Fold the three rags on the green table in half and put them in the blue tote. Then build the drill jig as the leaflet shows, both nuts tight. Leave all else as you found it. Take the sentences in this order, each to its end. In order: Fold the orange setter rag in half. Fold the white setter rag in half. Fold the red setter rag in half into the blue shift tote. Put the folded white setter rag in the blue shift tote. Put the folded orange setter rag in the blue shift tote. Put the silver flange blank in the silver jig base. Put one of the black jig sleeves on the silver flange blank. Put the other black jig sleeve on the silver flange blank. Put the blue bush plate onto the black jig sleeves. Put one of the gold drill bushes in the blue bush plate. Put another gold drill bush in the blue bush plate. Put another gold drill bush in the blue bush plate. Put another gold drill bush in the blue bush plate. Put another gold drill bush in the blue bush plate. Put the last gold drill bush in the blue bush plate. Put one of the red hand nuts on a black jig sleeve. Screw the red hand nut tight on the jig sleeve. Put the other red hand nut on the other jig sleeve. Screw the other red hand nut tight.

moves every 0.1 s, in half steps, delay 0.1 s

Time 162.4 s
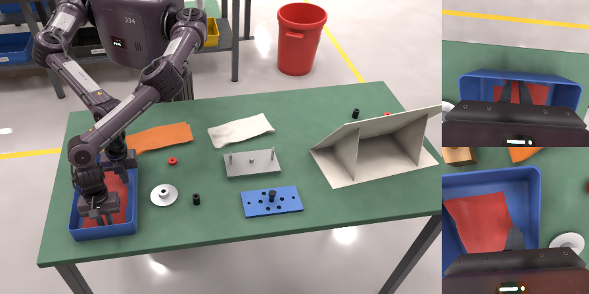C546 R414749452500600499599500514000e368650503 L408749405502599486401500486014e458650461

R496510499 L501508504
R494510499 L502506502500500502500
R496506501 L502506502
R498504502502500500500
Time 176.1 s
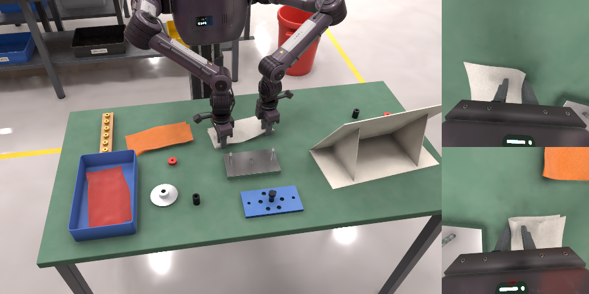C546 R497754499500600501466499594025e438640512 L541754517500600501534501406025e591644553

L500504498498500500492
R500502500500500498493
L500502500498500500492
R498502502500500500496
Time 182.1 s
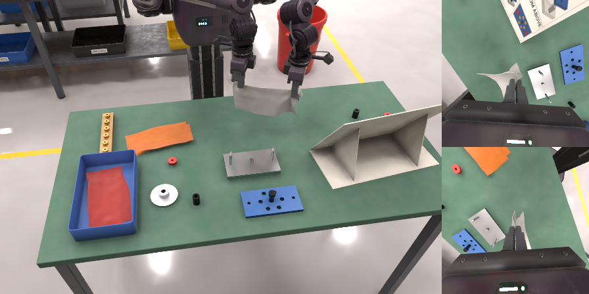C546 R515697515500600500531500595003e442609524 L559697501500600500469500405003e590610567

B513485475
B520476461
B526468449
B531462440
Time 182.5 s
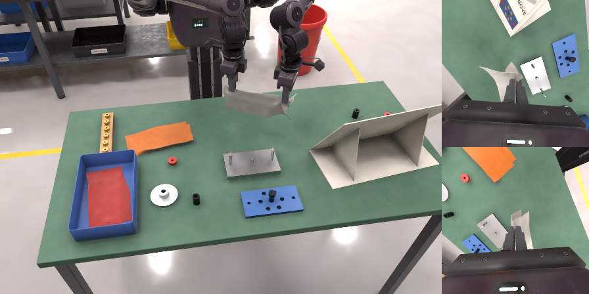C546 R504697508499600500538501593003e431609521 L547697490499600500462500407003e581610553

B534458434
B536455429
B536454427
B536454427
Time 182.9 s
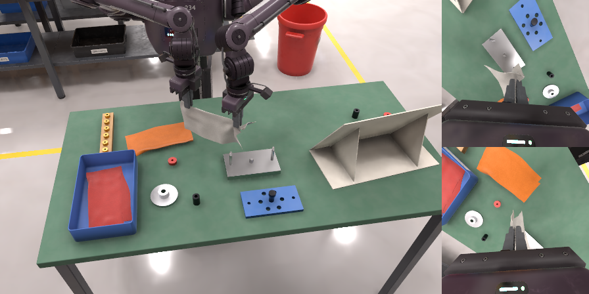C546 R465697487500600501556500583003e397609516 L504697461500600501445500417003e551610517

B535456429
B532459434
B529464443
R503498507500500502500 B524470453
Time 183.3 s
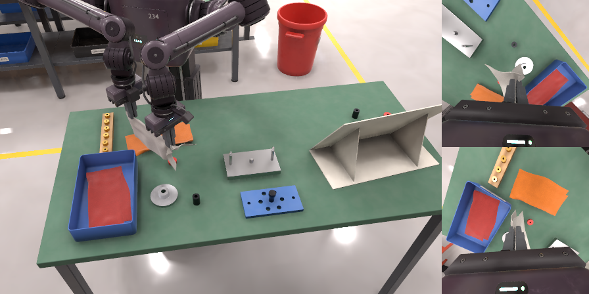C546 R421697476500600500572500569003e361609518 L453697442500600501428501431003e513610487

B518478464
B512486477
B506494490
hold
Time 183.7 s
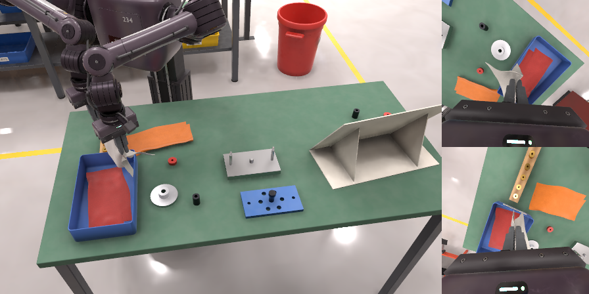C546 R396697474500600500580500560003e343608522 L424697437501600500420501440003e489610474

hold
hold
hold
hold
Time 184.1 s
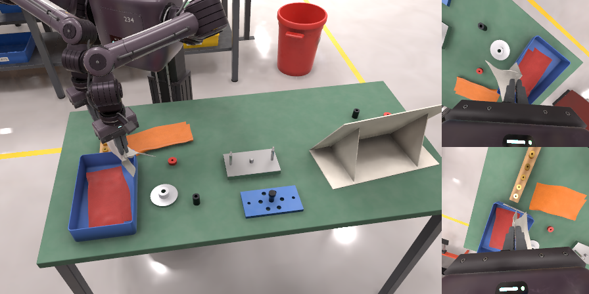C546 R397697474499600500580501560003e343608522 L426697437499600500420500440003e489610474

hold
hold
hold
L501498504
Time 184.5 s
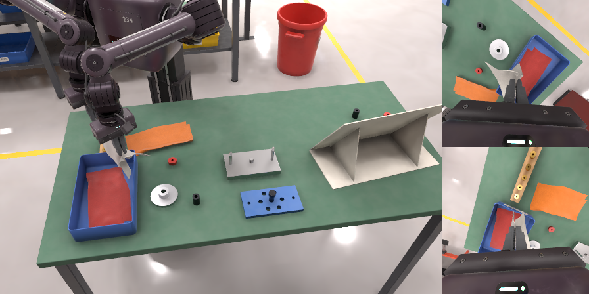C546 R396697474499600500580500560003e342609522 L424697437500600500420500440003e488610473

hold
R500500500500504500500 L496498497498504500500
R502498498500506500500 L497498493498506498500
R511498496500510500500 L497498487498510498500
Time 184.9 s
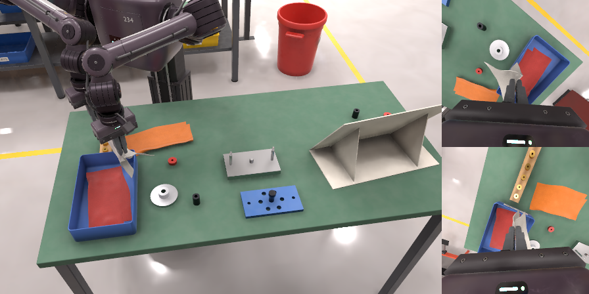C546 R397697474499600500581500559003e343609522 L425697436500600500420500441003e488610473

R516498493500514500500e520498494 L498498479496514497500
R522500490500518500500e527492495 L497500475495518497500
R525498487498522500500e531496490 L494500470494522499500
R528500485498524500500e528506485 L494498468492524498500
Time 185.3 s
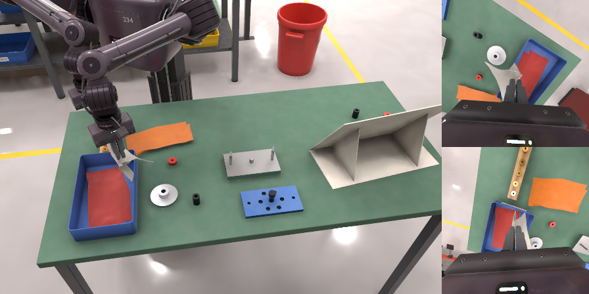C546 R400697472499600501586500551003e347608521 L424697431502600498414501449003e484610473

R528500485500524500500e528512483 L492500468493524496500
R526502485500522500500e530514484 L490502469493524496500
R528504483498522500500e530514484 L492502470492522498500
R528506481498524500500 L492504470492522498500
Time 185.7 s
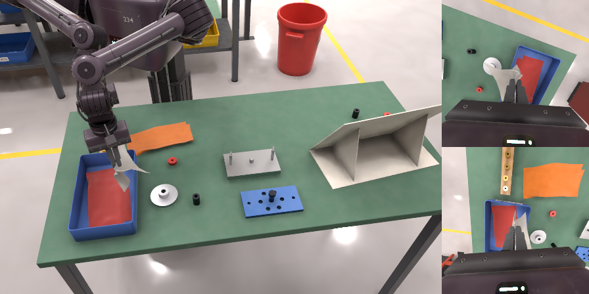C546 R407698468499600500594501535003e354609518 L423698424503600493406500466003e479609473

R528508481498524500500 L493508472492524498500
R524518482500520498500 L492518478494522499500e489524485
R517526487500516498500 L491526484496516499500e491532482
R507534493498510500500 L494534491496508499500e493532482
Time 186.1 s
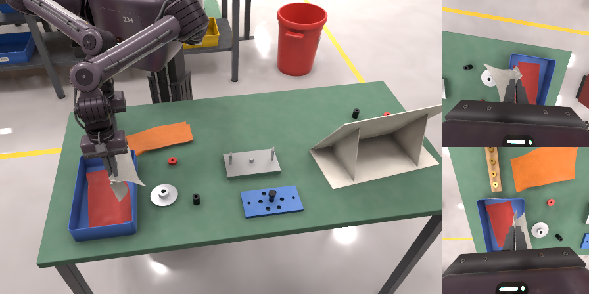C546 R413700463500600500598500518003e360613514 L421700417502599487402500482003e477611471

R498540500 L494538499e496534481
R495540503 L495540503e495534483
R495540503 L495540503
R493540503 L493540503
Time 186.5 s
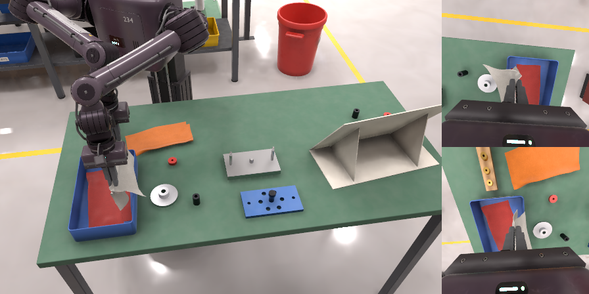C546 R414709461500600500599500514003e361618512 L420709415502599486401500486003e477618468

R489540502 L489538502
R482536500 L482536500e480536486
R473532501 L475532501e474536487
R469528500 L471530500e467528491
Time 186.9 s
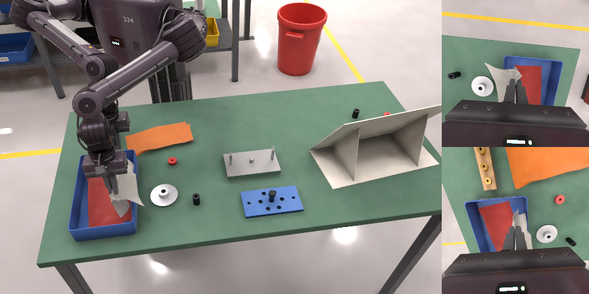C546 R411718461500600500599500514003e359623510 L418718415502599486401500486003e474624465

R467526499 L467526499e463528492
R467528501 L467526499e460526494
R471530500500500500500 L469528500
R474530499 L473530501
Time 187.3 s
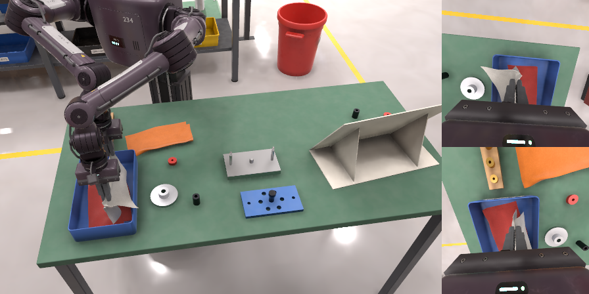C546 R405725460500600500599500514003e355626509 L411725414502599486401500486003e468629463

R474532499 L476532499
R472532498 L474530499
R471532500 L473530501
R471530500 L473532501500502500500
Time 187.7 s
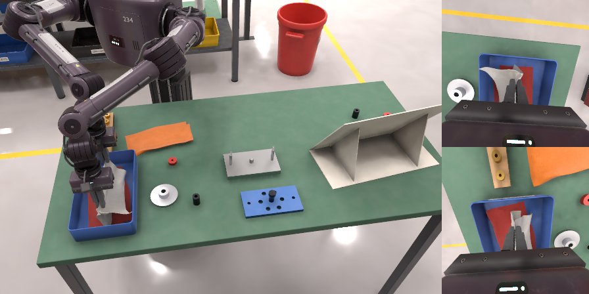C546 R399732459500600500599500514003e352630509 L405732413502599486401500486003e461634463

R471530500 L473530501e463540503
R473530501 L471530500e462542505
R471530500 L474530499
R472530498 L472528498
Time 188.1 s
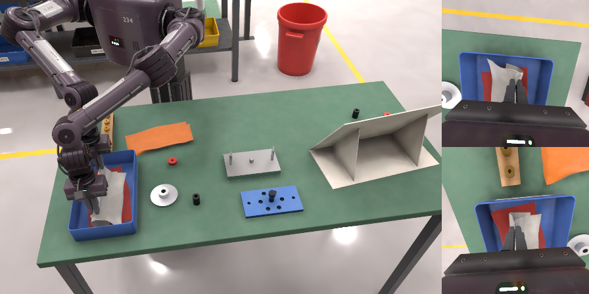C546 R393739459500600500599500514003e349634509 L399739412502599486401500486003e454641463

R472528498 L471528500
R473526501 L473524501
R477520501 L480520500
R484514501 L485514501
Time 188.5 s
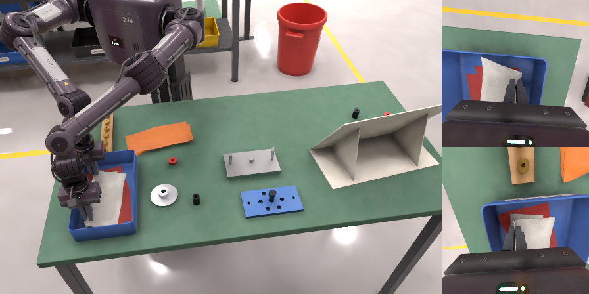C546 R387746458500600500599500514003e346638509 L393746411502599486401500486003e445648466

R487512502 L489510502
L495504503
R498500502
hold
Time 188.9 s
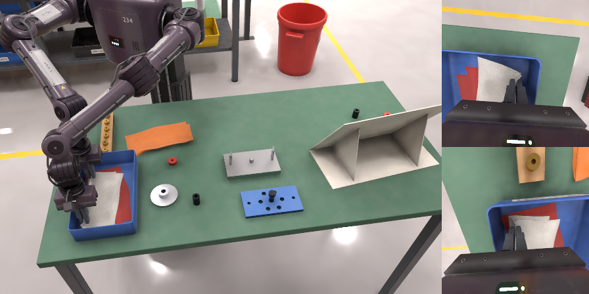C546 R384749457500600500599500514003e345640509 L390749411502599486401500487003e441651467

hold
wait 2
L503500505
L505500505
hold
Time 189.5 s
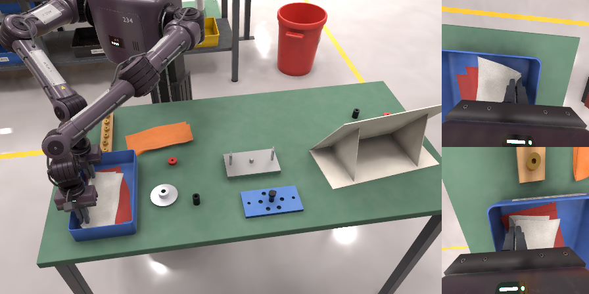C546 R384749457500600500599500514003e345640509 L390749411502599486401500486003e441651467

hold
hold
R500498502500500500512 L501498504500500500512
hold
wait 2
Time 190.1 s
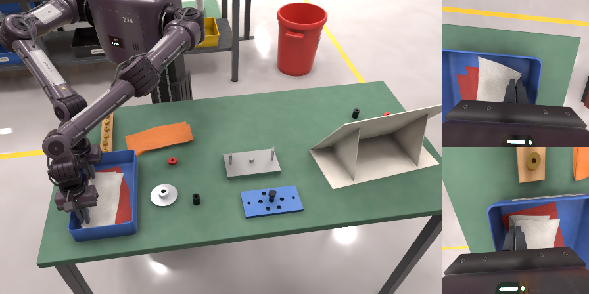C546 R384749457500600500599500514007e345640509 L390749411502599486401500486003e441651467

hold
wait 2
R501498504 L504496503
R501496504 L504494503
R500494502 L501492504
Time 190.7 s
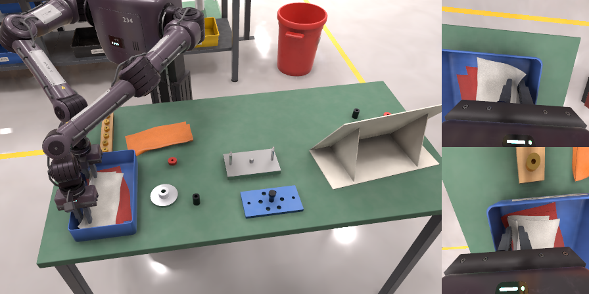C546 R384749457500600500599500514015e345640509 L390749411502599486401500486015e442651467

R500490502 L501490504
R498484502 L501486504
R498480502 L501480504
R499474504 L501472504
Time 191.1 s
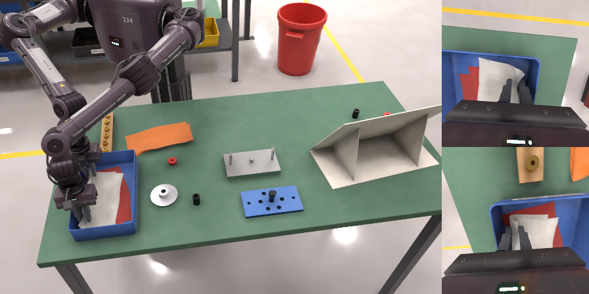C546 R383746457500600500599500514015e345638509 L390746411502599486401500486015e442649467

R501468504 L501466504
R505464503e504480503 L505464505
R509464504e508478502 L511464504
R516464503 L517464506
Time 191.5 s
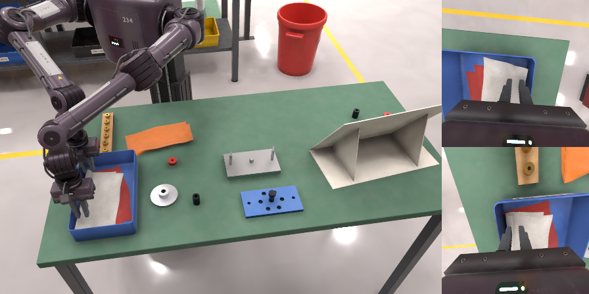C546 R384739457500600500599500514015e344634510 L390739411502599486401500486015e444645466

R523470507 L523468507
R529480506 L531478506
R531488506 L533488507
R525492505 L527492508
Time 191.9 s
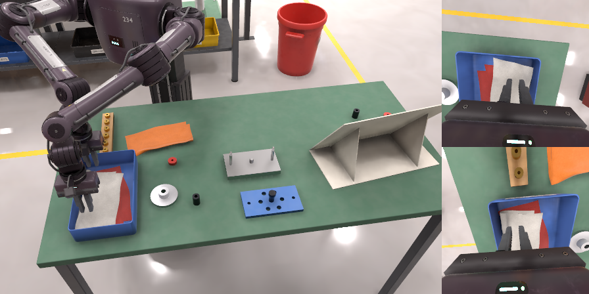C546 R389734458500600500599500514015e346631510 L396734412502599486401500486015e450640464

R517494506 L517494506
hold
L501498504
hold
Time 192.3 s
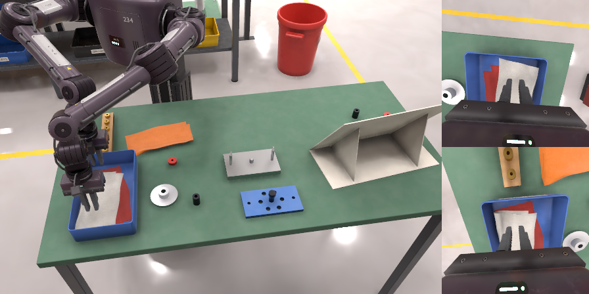C546 R393733459500600500599500514015e348631510 L399733412502599486401500486015e455638463

hold
hold
L500506500
L498514498
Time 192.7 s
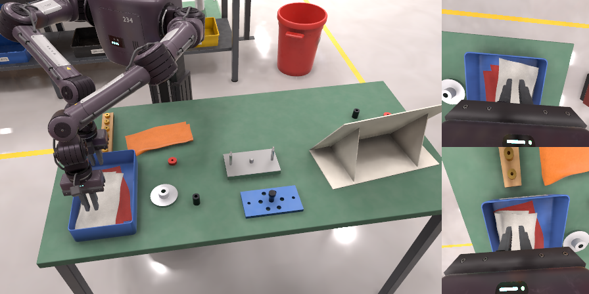C546 R393733459500600500599500514015e348631510 L399733412502599486401500486015e455638463

L497524495
L496532491
L496542491
L496546489
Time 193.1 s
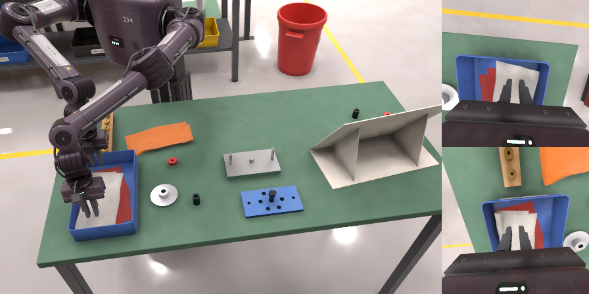C546 R393733459500600500599500514015e348631510 L398740410502599486401500486015e452642464

L498544491
L499536496
L500526498
L500518500
